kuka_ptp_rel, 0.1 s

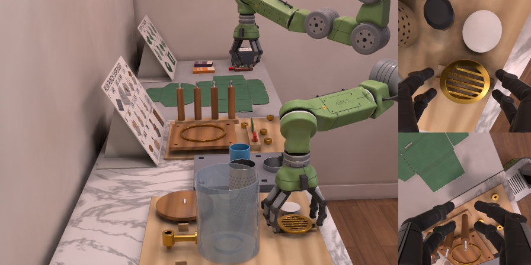R joints 46 1 89 23 66 -149 -124, 419 -516 207, 5 6 -100, -77 64 0, 30, tips 18 -23 147, 18 23 146, -18 23 146, -18 -23 146. L joints 21 -2 75 16 35 -108 19, 523 365 34, 1 0 -100, -100 -9 0, 95, tips 19 55 147, 18 -56 147, -18 -54 147, -18 55 147. Torso joints 822. Base. Camera 914 1474 697, -14 -93 -35, -99 17 -4

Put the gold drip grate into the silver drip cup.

R: GRIP(30.5)
L: GRIP(82.5)
L: SET_thumb({thumb_x 0.0, thumb_y -6.1, thumb_z 0.0})
L: SET_index({index_x 0.0, index_y 5.4, index_z 0.0})
L: SET_middle({middle_x 0.0, middle_y 5.7, middle_z 0.0})
L: SET_ring({ring_x 0.0, ring_y -5.2, ring_z 0.0})
